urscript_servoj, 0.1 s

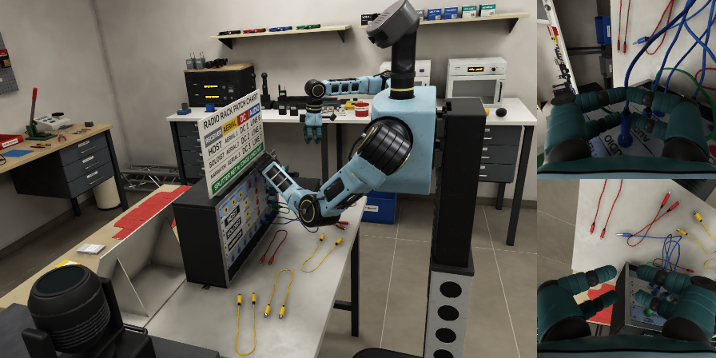R joints 112 85 -107 119 93 -87 -80, 410 -350 1102, 9 4 -99, -41 91 0, 21, tips 19 -18 109, 19 19 109, -19 18 109, -19 -18 109. L joints 36 -10 -39 71 -129 69 132, 487 -190 996, 5 -77 -64, -4 64 -77, 0, tips 19 5 107, 19 -6 107, -19 -12 107, -19 12 107. Torso joints 803. Base. Camera -21 1137 1607, 36 -85 -38, -93 -36 -8
servoj([1.9502, 1.4784, -1.8669, 2.0844, 1.6214, -1.5221, -1.3919]) # right
rq_move(208) # right
set_thumb([0.019, -0.018, 0.109]) # right
set_index([0.019, 0.019, 0.109]) # right
set_middle([-0.019, 0.018, 0.109]) # right
set_ring([-0.019, -0.018, 0.109]) # right
servoj([0.6229, -0.1704, -0.6720, 1.2371, -2.2454, 1.1984, 2.3065]) # left
rq_move(255) # left
set_thumb([0.019, 0.005, 0.107]) # left
set_index([0.019, -0.006, 0.107]) # left
set_middle([-0.019, -0.012, 0.107]) # left
set_ring([-0.019, 0.012, 0.107]) # left
set_torso([0.803])
set_base([0.000, 0.000, 0.0000])

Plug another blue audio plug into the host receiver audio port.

servoj([1.9469, 1.4687, -1.8694, 2.0716, 1.6229, -1.5180, -1.3957]) # right
rq_move(207) # right
set_index([0.019, 0.018, 0.109]) # right
servoj([0.6803, -0.1945, -0.6490, 1.1309, -2.2173, 1.1838, 2.2576]) # left
set_thumb([0.019, -0.006, 0.097]) # left
set_index([0.019, 0.010, 0.091]) # left
set_middle([-0.019, 0.006, 0.092]) # left
set_ring([-0.019, -0.006, 0.092]) # left
set_base([0.000, 0.000, 0.0001])
